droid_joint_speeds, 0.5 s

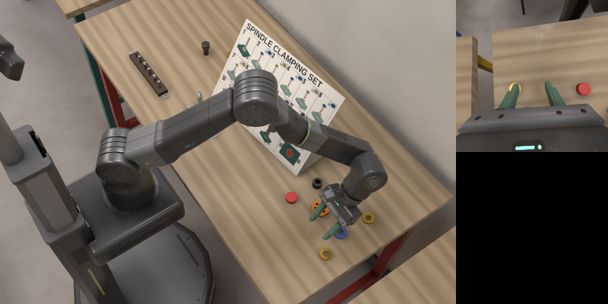R joints 36 61 60 -15 87 -27, 434 -418 931, -51 4 -86, 7 100 1, 54. Torso joints 499. Base. Camera -123 -792 2249, 31 46 -83, 83 -56 0

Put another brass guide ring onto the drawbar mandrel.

[0.14, 0.17, -0.22, -0.07, 0.02, -0.12, 0.51, 0.000, 0.000, 0.000, 0.000]
